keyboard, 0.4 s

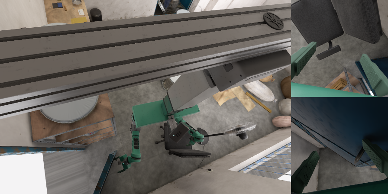R -7 1393 -145, -63 71 -32, -45 0 89, 103. L 832 1600 76, 1 99 -13, -64 -9 -77, 104. Base. Camera 2673, 17 92 35, 98 -18 0

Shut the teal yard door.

R> a96 f1 w24 k1 e1 j2
